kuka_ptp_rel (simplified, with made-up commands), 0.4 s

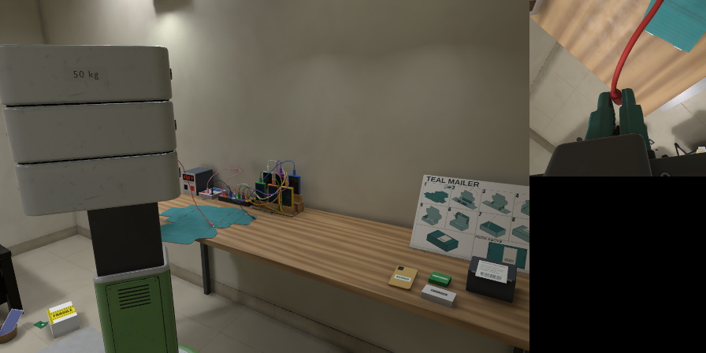R joints -38 104 88 106 -89 -81 24, 800 -128 279, 29 -2 -96, -96 5 -29, 10. Torso joints 400. Base. Camera -1078 -88 626, 92 -30 -25, -31 -95 -3

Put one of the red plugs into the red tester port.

PTP_REL {A1 4.66, A2 -8.55, A3 2.43, A4 -7.62, A5 4.36, A6 10.56, A7 -8.09}
GRIP(0.0)
SET_torso({t1 -1.2})
